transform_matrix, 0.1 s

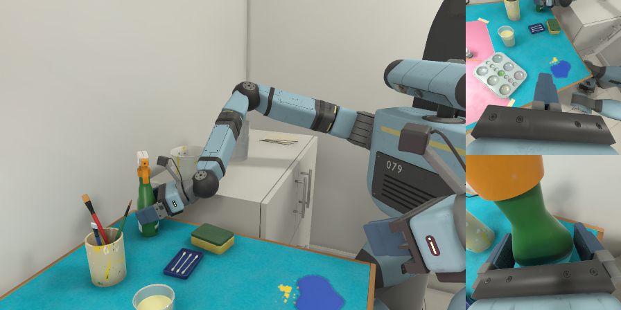R 802 -251 70, 92 -20 -33, -22 -98 0, 94. L 591 335 268, 22 -82 -53, -97 -26 0, 0. Camera 885 603 491, -35 -88 -31, -93 37 0
right matrix: 0.320 -0.215 0.923 0.802 -0.071 -0.977 -0.203 -0.251 0.945 -0.001 -0.328 0.070; gripper: 0.094
left matrix: 0.136 -0.965 0.223 0.591 -0.513 -0.261 -0.818 0.335 0.848 -0.003 -0.530 0.268; gripper: 0.000

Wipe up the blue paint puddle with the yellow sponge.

right matrix: 0.318 -0.215 0.923 0.783 -0.071 -0.977 -0.203 -0.247 0.945 -0.001 -0.326 0.080
